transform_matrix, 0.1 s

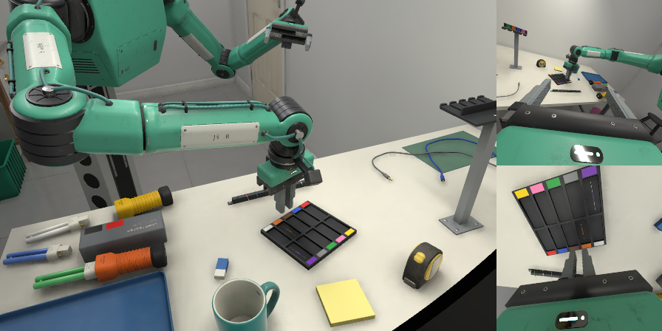R 627 -312 54, -6 9 -99, -60 -80 -4, 12. L 534 150 277, 15 -99 -7, -97 -16 20, 110. Camera 762 -900 542, -28 79 -54, 95 30 -6
right matrix: 0.798 -0.599 -0.057 0.627 -0.594 -0.799 0.092 -0.312 -0.101 -0.040 -0.994 0.054; gripper: 0.012
left matrix: 0.213 -0.966 0.147 0.534 -0.039 -0.158 -0.987 0.150 0.976 0.204 -0.071 0.277; gripper: 0.110

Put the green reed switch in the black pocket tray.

right matrix: 0.750 -0.661 0.039 0.630 -0.661 -0.744 0.098 -0.268 -0.036 -0.099 -0.994 0.065
left matrix: 0.212 -0.966 0.147 0.534 -0.038 -0.159 -0.987 0.150 0.976 0.204 -0.071 0.277
